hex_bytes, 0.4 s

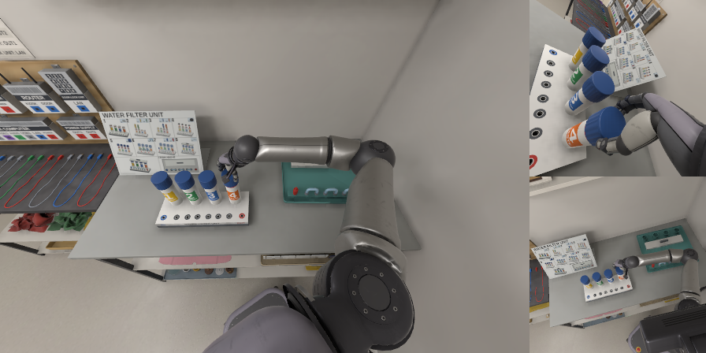R -126 490 396, -1 100 0, -73 -1 69, 50, tips 13 8 105, 21 71 105, 5 71 105, -8 36 47. Base. Head -31 52. Camera 697, 0 78 62, 100 0 0

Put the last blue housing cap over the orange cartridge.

8008008008038029495CE7EA6C88288138A880B8028B481B800800800800800800800800
